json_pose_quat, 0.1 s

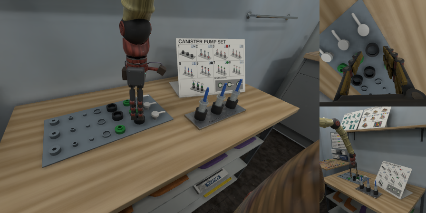R 600 119 64, 0 0 -100, -95 32 0, 59. Base. Camera 156 201 397, 76 -29 -57, -32 -95 6
{"arm": {"position": [0.600, 0.119, 0.064], "rotation": [0.001, -0.582, 0.813, -0.001], "gripper": 0.059}, "base": [0.000, 0.000, 0.000]}

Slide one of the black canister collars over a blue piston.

{"arm": {"position": [0.600, 0.117, 0.063]}}
